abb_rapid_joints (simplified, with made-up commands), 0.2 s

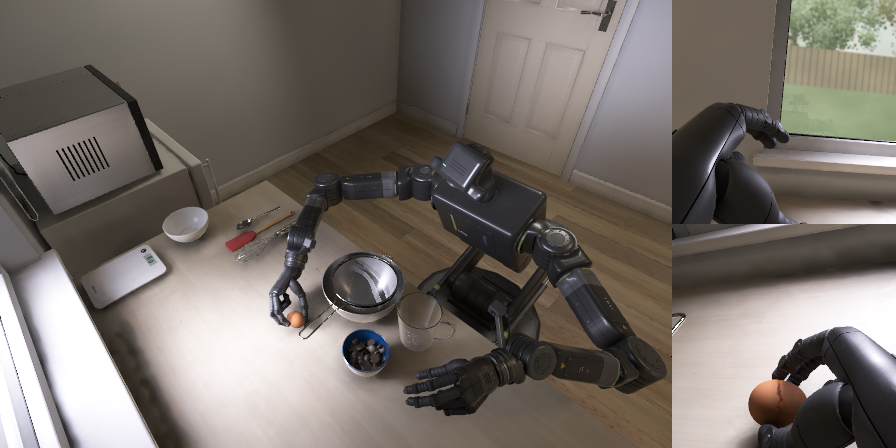R joints 109 48 -75 88 -104 37 -113, 757 -149 781, 20 73 -66, 98 -17 11, 38, tips 15 19 125, 24 72 125, 6 72 126, -10 41 59, -21 40 53. L joints 103 59 -52 98 50 -28 73, 747 246 965, 64 -65 -41, -71 -30 -64, 83, tips 15 3 124, 23 -93 126, 6 -97 125, -10 -40 66, -22 -39 60. Torso joints 35. Camera 1069 443 1684, -47 -58 -66, -75 66 -6
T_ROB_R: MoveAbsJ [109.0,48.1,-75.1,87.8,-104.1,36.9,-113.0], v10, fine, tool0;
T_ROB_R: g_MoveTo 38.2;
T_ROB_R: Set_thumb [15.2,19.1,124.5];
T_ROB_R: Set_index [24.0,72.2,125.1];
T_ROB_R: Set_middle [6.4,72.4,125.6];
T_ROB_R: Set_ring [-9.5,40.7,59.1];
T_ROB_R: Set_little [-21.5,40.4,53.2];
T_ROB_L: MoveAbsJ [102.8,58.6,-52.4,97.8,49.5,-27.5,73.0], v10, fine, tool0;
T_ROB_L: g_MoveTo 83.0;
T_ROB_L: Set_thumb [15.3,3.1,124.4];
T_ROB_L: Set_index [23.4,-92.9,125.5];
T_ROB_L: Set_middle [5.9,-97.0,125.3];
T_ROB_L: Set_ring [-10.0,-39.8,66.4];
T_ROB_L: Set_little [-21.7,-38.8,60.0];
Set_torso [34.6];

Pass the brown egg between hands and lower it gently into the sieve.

T_ROB_R: MoveAbsJ [112.5,47.9,-75.1,86.9,-99.3,39.3,-115.6], v150, fine, tool0;
T_ROB_R: g_MoveTo 23.8;
T_ROB_R: Set_thumb [15.4,25.8,123.6];
T_ROB_R: Set_index [22.9,69.9,125.4];
T_ROB_R: Set_middle [6.3,68.0,124.6];
T_ROB_R: Set_ring [-10.5,41.7,58.0];
T_ROB_R: Set_little [-21.3,40.6,52.9];
T_ROB_L: MoveAbsJ [103.4,59.1,-53.2,101.5,50.7,-25.1,69.5], v200, fine, tool0;
T_ROB_L: g_MoveTo 64.7;
T_ROB_L: Set_thumb [15.3,-8.9,124.4];
T_ROB_L: Set_index [23.4,-88.9,125.6];
T_ROB_L: Set_middle [5.9,-85.0,125.3];
T_ROB_L: Set_ring [-10.2,-39.7,66.9];
T_ROB_L: Set_little [-21.3,-38.8,60.2];
